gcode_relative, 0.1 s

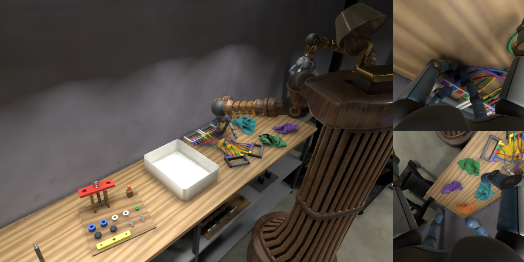R 518 -107 504, 0 0 -100, 89 46 0, 163, tips 0 -148 155, 80 0 179, 0 35 132, -80 0 179. L 743 335 20, -2 5 -100, -88 -47 -1, 163, tips 0 148 155, 17 0 178, 0 -34 132, -15 0 179. Base. Camera -903 1095 1170, 80 -26 -54, -28 -96 5

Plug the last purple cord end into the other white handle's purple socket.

T1 G91 G1 X0.0 Y0.0 Z0.0 A0.0 B0.0 C0.0 S162.7
T2 G91 G1 X0.0 Y0.0 Z0.0 A0.0 B0.0 C0.0 S163.2
